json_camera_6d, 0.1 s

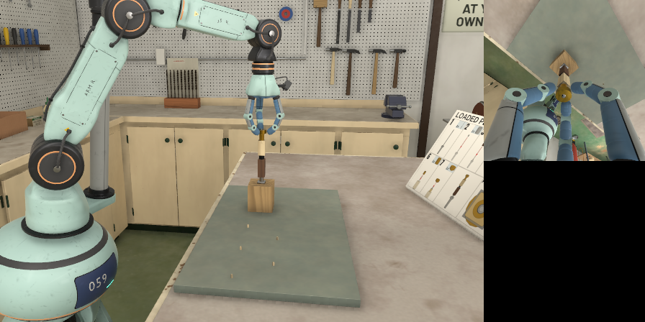R 56 -87 1168, 0 96 26, 13 26 -96, 29, tips 0 -24 146, 20 9 146, -17 13 146. Base. Camera 1397, 0 -96 -27
{"arm": {"position": [0.056, -0.087, 1.168], "rotation": [0.991, -0.032, 0.129, 0.133, 0.261, -0.956], "gripper": 0.029, "thumb": [0.000, -0.024, 0.146], "index": [0.020, 0.009, 0.146], "middle": [-0.017, 0.013, 0.146]}, "base": [0.000, 0.000, 0.000]}

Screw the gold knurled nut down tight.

{"arm": {"position": [0.056, -0.087, 1.168], "rotation": [0.991, -0.031, 0.128, 0.132, 0.260, -0.957], "gripper": 0.041, "thumb": [0.000, -0.027, 0.147], "index": [0.024, 0.014, 0.147], "middle": [-0.025, 0.014, 0.147]}, "base": [0.000, 0.000, 0.000]}
